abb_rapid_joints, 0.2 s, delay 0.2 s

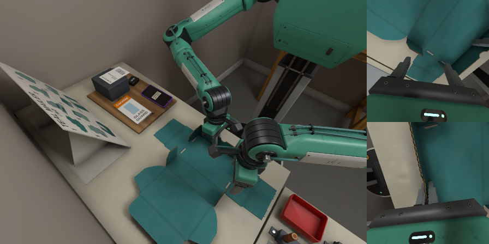R joints 52 33 -73 101 62 -77 -25, 541 -85 19, 4 24 -97, 100 -5 3, 4. L joints 72 16 -80 74 74 -89 -8, 662 39 104, -3 -3 -100, -90 -44 4, 82. Torso joints 763. Base. Camera 956 38 626, -53 -36 -77, -63 78 6
T_ROB_R: MoveAbsJ [51.6,33.5,-73.2,100.9,62.1,-76.6,-25.2], vmax, fine, tool0;
T_ROB_R: g_MoveTo 4.2;
T_ROB_L: MoveAbsJ [71.7,16.1,-80.0,73.8,73.8,-88.8,-7.9], vmax, fine, tool0;
T_ROB_L: g_MoveTo 81.5;
Set_torso [763.5];
Set_base [0.0,0.0,0.0];

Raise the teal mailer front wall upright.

T_ROB_R: MoveAbsJ [51.6,33.4,-73.1,100.7,62.5,-76.7,-25.3], vmax, fine, tool0;
T_ROB_R: g_MoveTo 6.3;
T_ROB_L: MoveAbsJ [70.8,12.3,-82.1,63.0,72.9,-82.8,-42.2], vmax, fine, tool0;
T_ROB_L: g_MoveTo 85.5;
Set_base [-0.1,0.1,0.0];
